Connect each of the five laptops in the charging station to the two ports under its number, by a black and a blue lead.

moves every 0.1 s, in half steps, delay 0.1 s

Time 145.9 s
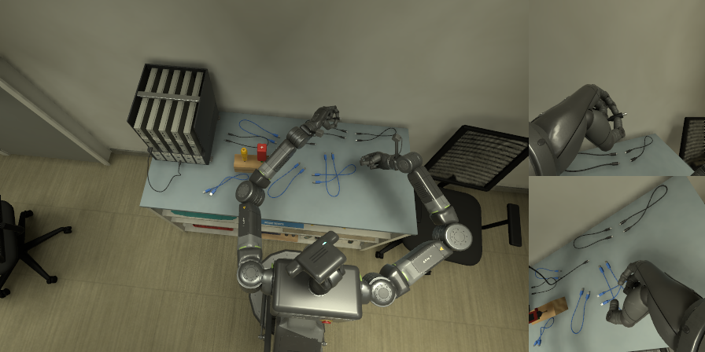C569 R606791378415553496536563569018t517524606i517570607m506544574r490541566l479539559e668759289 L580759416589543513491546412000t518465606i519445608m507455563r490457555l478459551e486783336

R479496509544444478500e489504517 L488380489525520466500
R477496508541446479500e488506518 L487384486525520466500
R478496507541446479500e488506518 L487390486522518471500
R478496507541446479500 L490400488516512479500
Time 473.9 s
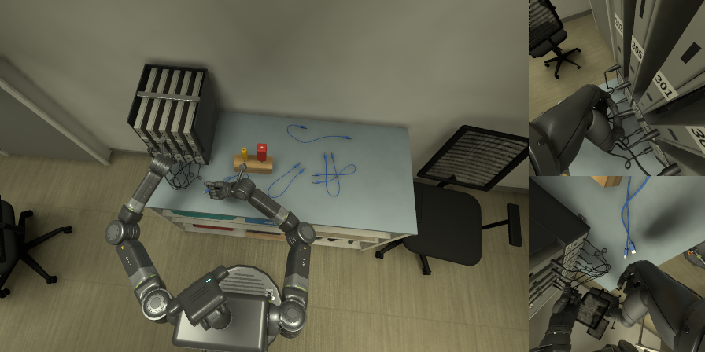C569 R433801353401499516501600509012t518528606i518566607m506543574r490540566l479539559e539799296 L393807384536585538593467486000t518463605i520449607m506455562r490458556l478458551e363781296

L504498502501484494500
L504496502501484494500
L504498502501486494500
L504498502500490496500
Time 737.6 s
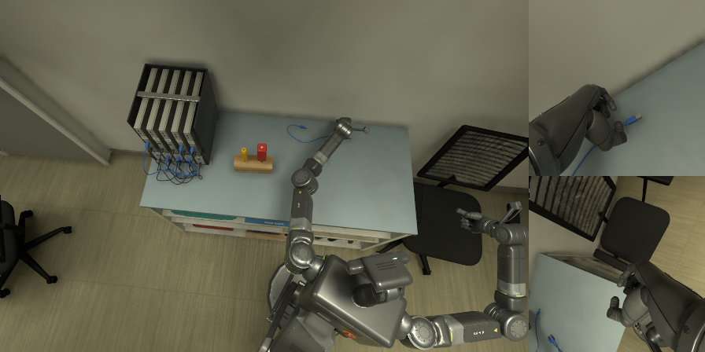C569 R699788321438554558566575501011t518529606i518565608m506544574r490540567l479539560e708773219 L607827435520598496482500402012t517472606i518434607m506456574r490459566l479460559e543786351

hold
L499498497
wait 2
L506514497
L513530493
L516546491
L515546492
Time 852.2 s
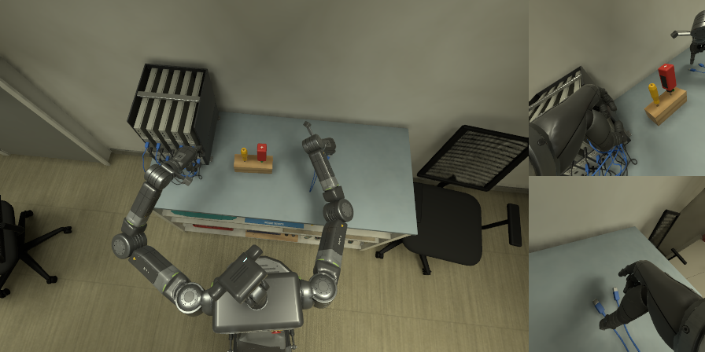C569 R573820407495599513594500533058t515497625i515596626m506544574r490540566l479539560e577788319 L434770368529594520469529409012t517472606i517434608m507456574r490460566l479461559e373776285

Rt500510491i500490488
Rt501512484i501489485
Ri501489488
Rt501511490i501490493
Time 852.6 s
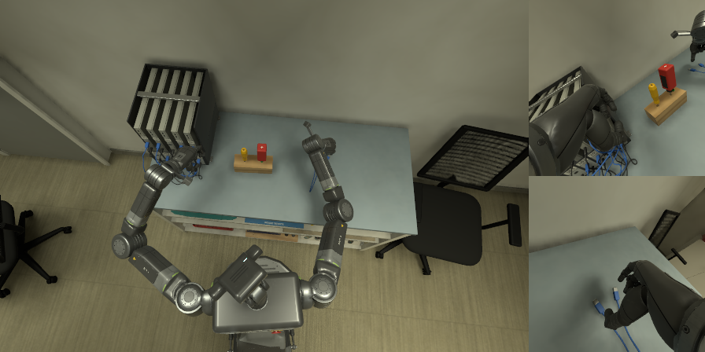C569 R573819407495599513594500533031t517515610i516577609m506544574r490540566l479539560e577788319 L434770368529594520469529409012t517472606i517434608m507456574r490460566l479461559e373776285

Rt501511496i501491498
Rt500507499i500495500
Ri501495500
hold
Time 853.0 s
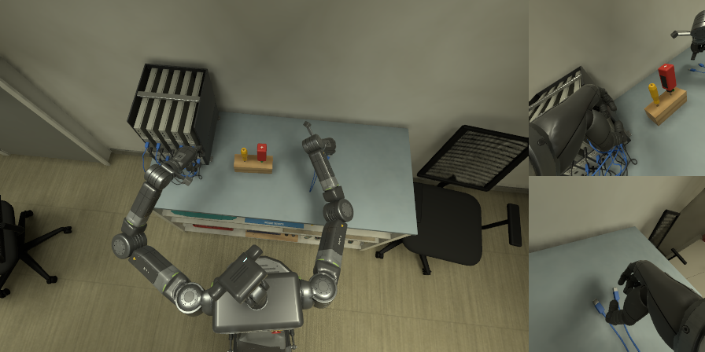C569 R573819407495599513594500533018t517524607i517570608m506544574r490540566l479539560e577788319 L434770368529594520469529409012t517472606i517434608m507456574r490460566l479461559e373776285

Ri500497500
Rt501502499i500498500
Rt501503499
Rt500500499
Rt500504499i501495498m501500499r500500498l500500499
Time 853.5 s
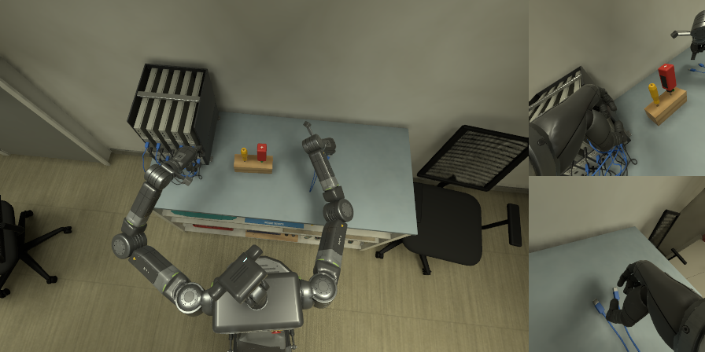C569 R573819407495599513594500533015t517525606i517566608m506544574r490540566l479539560e577788319 L434770368529594520469529409012t517472606i517434608m507456574r490460566l479461559e373776285

Rt500501500i500499500m501500500r500500499l501500500
Rt500504499i500496498m500500499r500500499l500500499
Rt500500501i499502501m500500501r500500501l500500501
hold
Rm500500501
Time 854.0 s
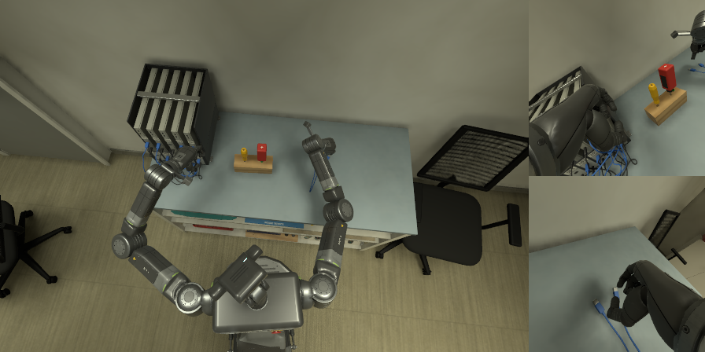C569 R573819407495599513594500533012t517528606i517565608m506544574r490540566l478539560e577788319 L434770368529594520469529409012t517472606i517434608m507456574r490460566l479461559e373776285

hold
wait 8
R497510496503510499500
R492526494504524500500
R483548489506542501500
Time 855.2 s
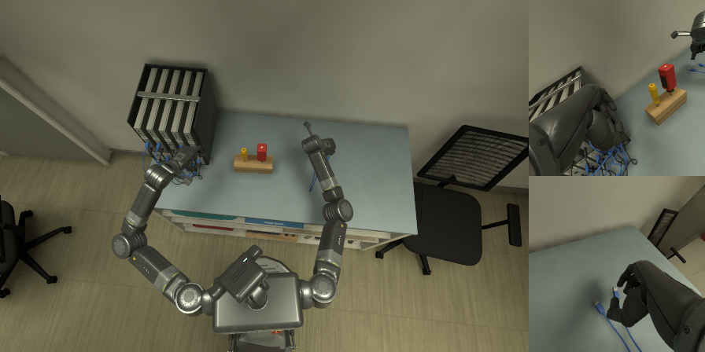C569 R572823407497599515597500524012t517528607i517566608m506544574r490540566l478539560e575789319 L434770368529594520469529409012t517472606i517434608m507456574r490460566l479461559e373776285

R482562488506552501500
R479564489506552501500
R485560490506546501500
R490546493504532500500
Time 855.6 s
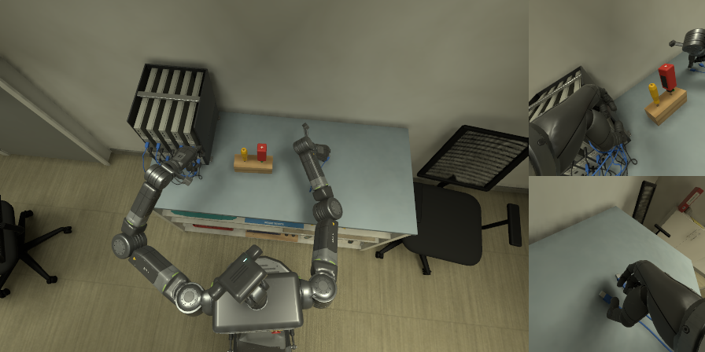C569 R569833406501598519600500495012t517528607i517566608m506544574r490540566l478539560e564792321 L434770368529594520469529409012t517472606i517434608m507456574r490460566l479461559e373776285

R497538496503518499500
R499528502
R503522504
R502512501
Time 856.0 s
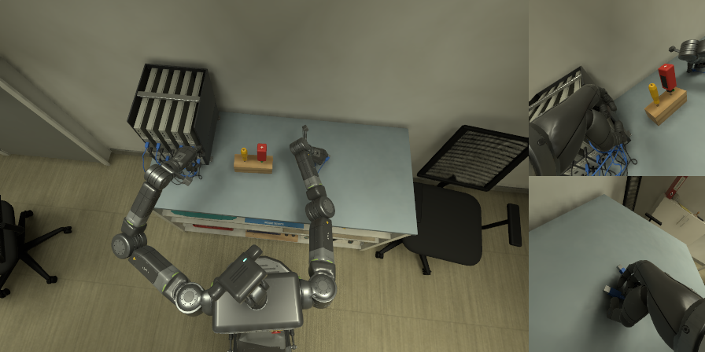C569 R568841406503598520599500487012t517528607i517566608m506544574r490540566l478539560e558792322 L434770368529594520469529409012t517472606i517434608m507456574r490460566l479461559e373776285

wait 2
R502498496
hold
R501500498t500505500i500495500 Lt500505500i500496500
R501502498
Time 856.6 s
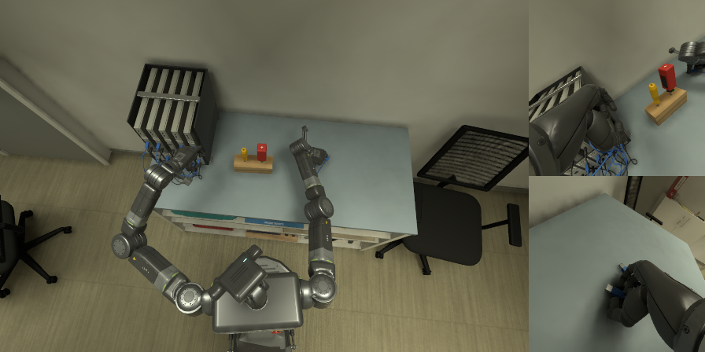C569 R568841406503598520599500487012t517528607i517566608m506544574r490540566l478539560e558792322 L434770368529594520469529409012t517472606i517434608m507456574r490460566l479461559e373776285

R501502498i500495500 Lt500504500
R502502496t500502500i500495500
R502502496t500502500i500495500
R502504496i500497500
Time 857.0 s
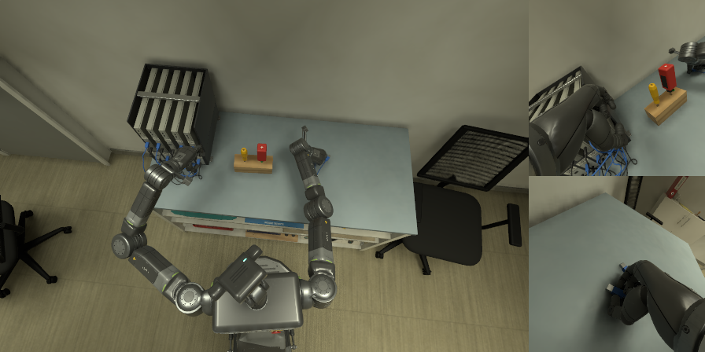C569 R568842406503598520599500487004t517533607i518560608m506544574r490540566l478539560e557792322 L434770368529594520469529409018t517476606i517430608m507456574r490460566l479461559e373776285

Rt501501498i501497498m500500499r500500499l501500499
R502506496t501506496i502493495m500500497r500500497l501500497
Rt501511494i502489493
Rt501510495m500500497r500500497l501500497
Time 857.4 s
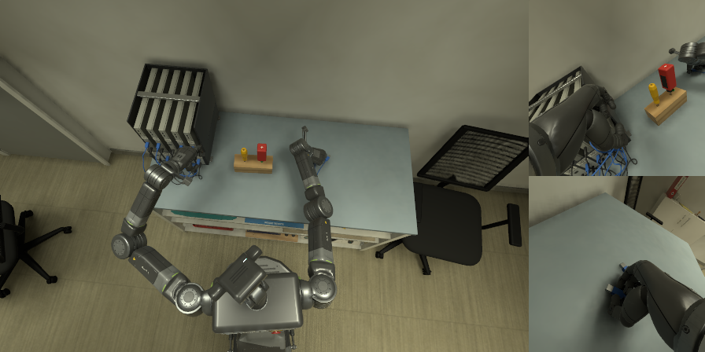C569 R568842406503598520599500487003t518533605i519558607m506544572r490540564l479539558e557792322 L434770368529593520469529409018t517476606i517430608m507456574r490460566l479461559e373776285

Rt501511495i502488494m500500497r500500497l501500497
Rm500500497
R502500496m500500497r500500497l500500498
R502492496m500500497r500500497l500500498
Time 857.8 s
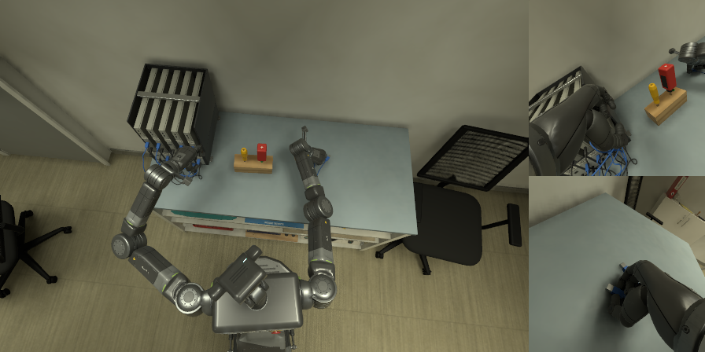C569 R568842406503598520599500487003t518533606i518558608m506544569r490540561l479539555e557792322 L434770368529593520469529409018t517476606i517430608m507456574r490460566l479461559e373776285

R502474496502498501500
R504448497506496501500m500500497r500501497l500501498e537494499
R509424500512492502500t500508496i502491495m500500497
R514404503524484506500t499504498i501494497
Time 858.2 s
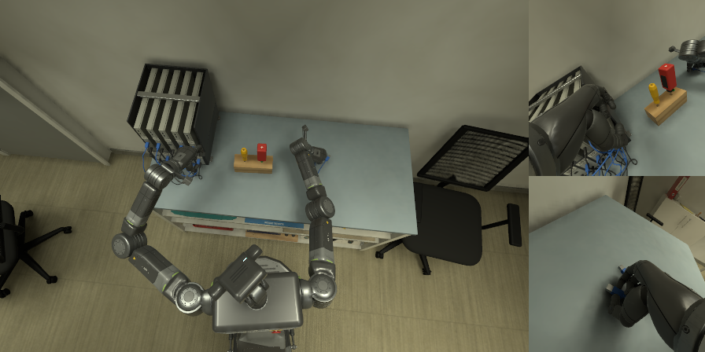C569 R569834407502597524599500489003t518533606i518558608m507544565r490540557l479540552e564791321 L434770368530593520469529409018t517476606i517430608m507456574r490460566l479461559e373776285

R520392504534474509500m500501498r499501499l500501499
R525384504541468508500t500504498
R528376508545466508500t500505497i501493496r500502499l500501499e598498461
R527374510547466509500t501507496i502491495e589490461
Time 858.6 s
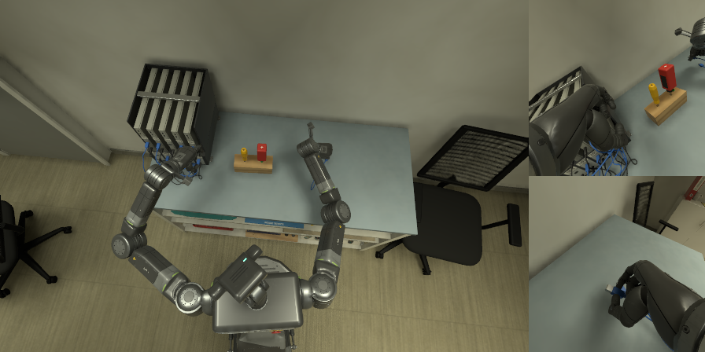C569 R572816408493590543600505506003t518533606i518558608m506545563r490541557l478541551e582793315 L434770368529593520469529409018t517476606i517430608m507456574r490460566l479461559e373776285

R527372510547466509500t500505497i501493496e580488461
R527374510549464510500t500504498i501494497l500501500e571490461
R527376510547464509500t500505497i501493496e562492461
R528376508549464510500t501507496i502491495e557492462
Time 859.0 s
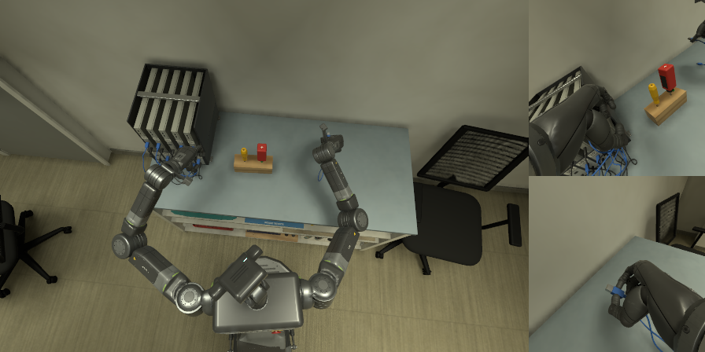C569 R577788412473569567594505533003t518534606i518558608m506545563r490543556l478542551e597790308 L434770368529594520469529409018t517476606i517430608m507456574r490460566l479461559e373776285

R523378503550464509500t501508496i502490495r499501500e549492463
R521378500552464509500t500509495i502489494e545494463
R518380496552462509500t500510495i502488493e538494466
R514382491552462509500t501511494e534496470
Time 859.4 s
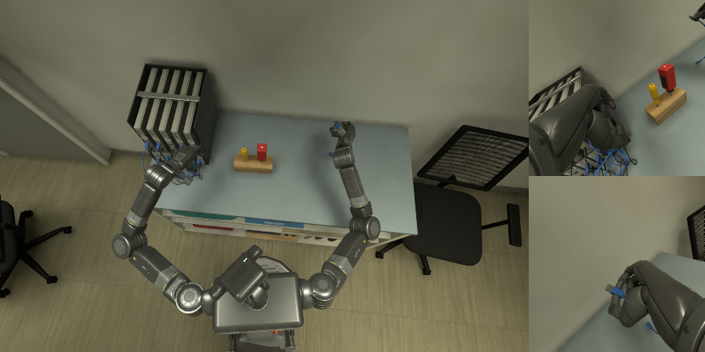C569 R580764413452543576583496555003t518534606i518558608m506545563r490543556l478542551e605789300 L434770368529594520469529409018t517476606i517430608m507456574r490460566l479461559e373776285

R512386486553462510500e528496474
R507384479553460510500
R506386476553460510500
R504390475551464511500
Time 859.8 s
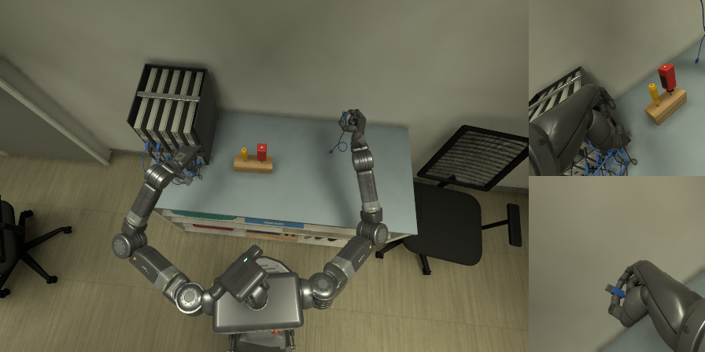C569 R581742410430514570567479571003t518534606i518558608m506545563r490543556l478542551e610787296 L434770368529594520469529409018t517476606i517430608m507456574r490460566l479461559e373776285

R502394479544468510500
R501402485532478508500
R499408488520486504500t500509495i502489493
R497416494t500505498i502493496r500500499
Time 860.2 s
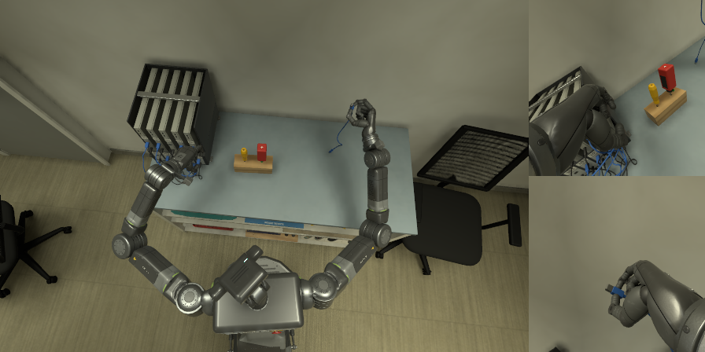C569 R581722407420495559557465574003t518534606i518558608m506545563r490543556l478542551e609783299 L434770368529594520469529409018t517476606i517430608m507456574r490460566l479461559e373776285

R498420495t500504498
R497422496i501494497
R497422496
R499422497
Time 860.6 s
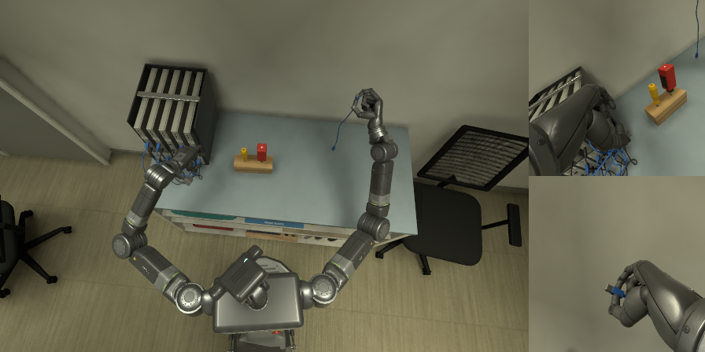C569 R581708406419495558556464575003t518533606i518558608m506545563r490543556l478542551e606774303 L434770368529594520469529409018t517476606i517430608m507456574r490460566l479461559e373776285

R499422497e481442519
R499422497
R496422495
R488430489
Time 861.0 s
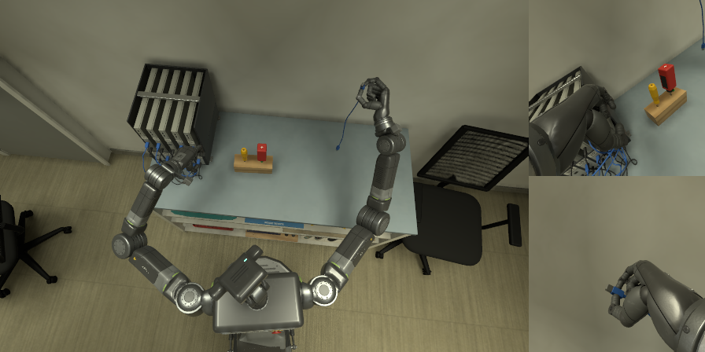C569 R581695406419495558556464575003t518533606i518558608m506545563r490543556l478542551e602763307 L434770368529594520469529409018t517476606i517430608m507456574r490460566l479461559e373776285

R475442482
R462464473
R450484466
R445496464
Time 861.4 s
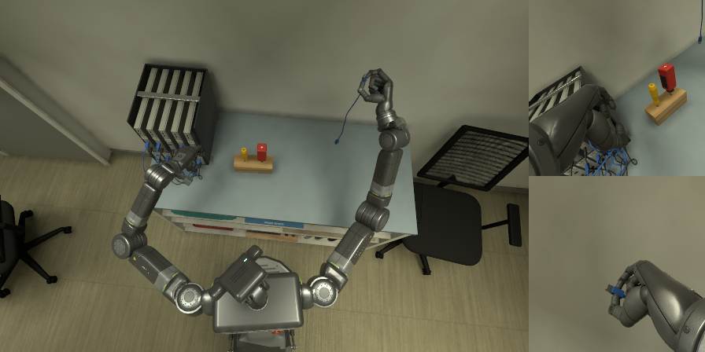C569 R574686402419495559556465575003t518533606i518558608m506545563r490543556l478542551e601760307 L434770368529594520469529409018t517476606i517430608m507456574r490460566l479461559e373776285

R441498462
R433500455
R419498448e507514495
R404498437e503510499
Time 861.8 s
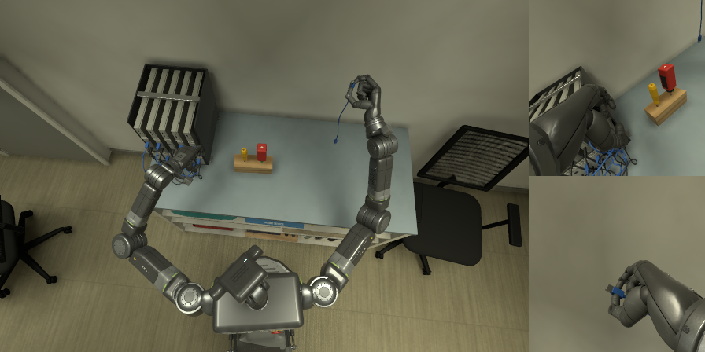C569 R562686395419495559557465574003t518533606i518558608m506545563r490543556l478542551e603763306 L434770368529594520469529409018t517476606i517430608m507456574r490460566l479461559e373776285

R394496432e495506504
R388498429
R388498429
R387498428
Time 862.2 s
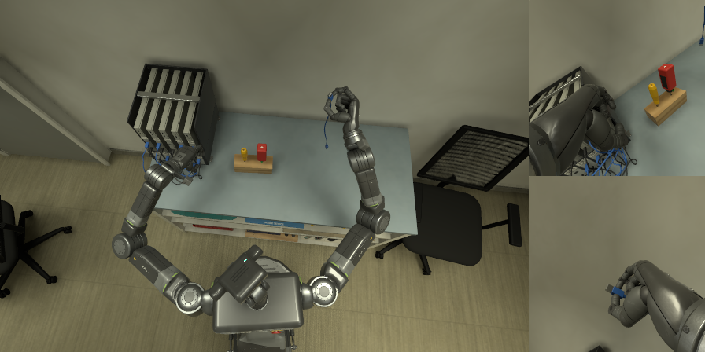C569 R544686384419495559557464574003t518533606i518558608m506545563r490543556l478542551e600764308 L434770368529594520469529409018t517476606i517430608m507456574r490460566l479461559e373776285

R395496430i502493496
R402496437
R413496442e460484524
R428498452e466480518
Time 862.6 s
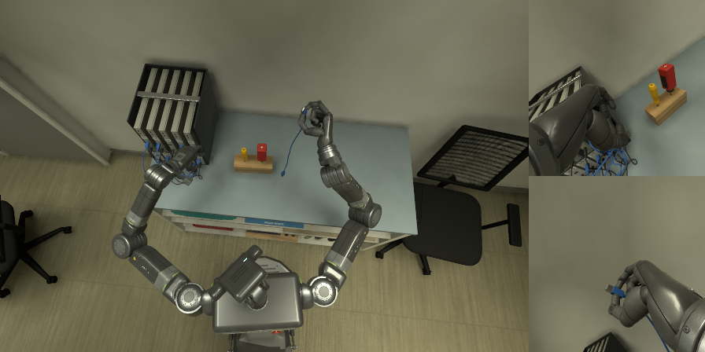C569 R524686371419494559557465574003t518533606i519558608m506545563r490543556l478542551e592762314 L434770368529594520469529409018t517476606i517430608m507456574r490460566l479461559e373776285

R439498458e469482515
R446498462e469486515
R450500466e467486514
R459498471
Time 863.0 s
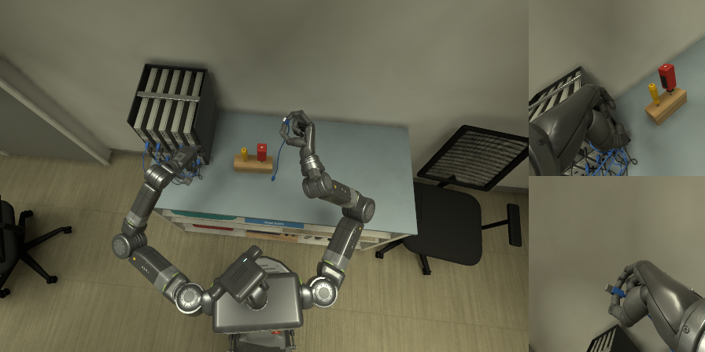C569 R512686364419494559557465574003t518533606i519558608m506545563r490543556l478542551e586758316 L434770368529594520469529409018t517476606i517430608m507456574r490460566l479461559e373776285

R469496477
hold
R497498494
hold
